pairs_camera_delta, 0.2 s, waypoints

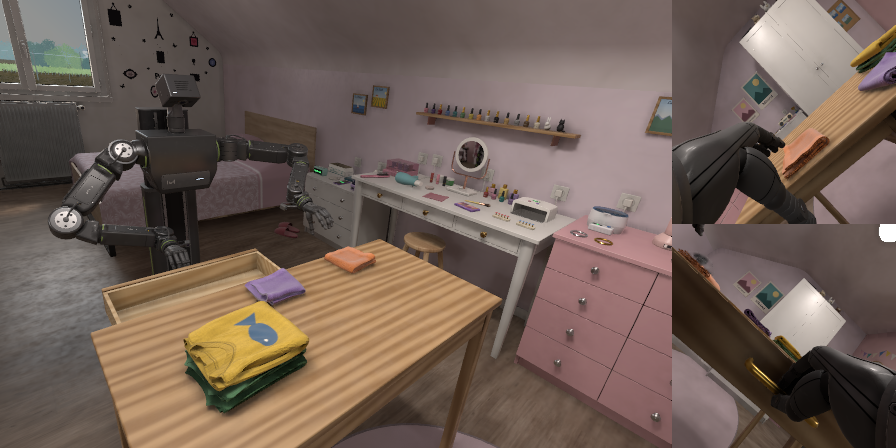R -516 165 1230, 41 89 -21, 53 -42 -73, 3, tips 13 33 104, 16 48 105, 4 49 105, -10 50 102, -23 45 91. L -63 21 1338, 31 95 -8, -59 26 77, 81, tips 12 9 104, 18 -85 106, 3 -87 106, -11 -88 102, -24 -87 87. Base. Camera 1387, 8 -92 -37

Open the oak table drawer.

R: position x=-9 y=-4 z=+7 rotation rx=+0.3 ry=+0.3 rz=-0.2 grip=-3 thumb thumb_x=+2 thumb_y=+18 thumb_z=-8 index index_x=+1 index_y=-15 index_z=-6 middle middle_x=+0 middle_y=-7 middle_z=-3 ring ring_x=+1 ring_y=-5 ring_z=-2 little little_x=+0 little_y=-1 little_z=+0 | L: position x=-1 y=-1 z=+0 rotation rx=+0.0 ry=+0.0 rz=-0.1 thumb thumb_x=+0 thumb_y=-1 thumb_z=+1 index index_x=+0 index_y=-2 index_z=-1 middle middle_x=+0 middle_y=+0 middle_z=+0 ring ring_x=+0 ring_y=+0 ring_z=+0 little little_x=+0 little_y=+1 little_z=+0 | base forward=+0 left=+0 turn_left=+0.0
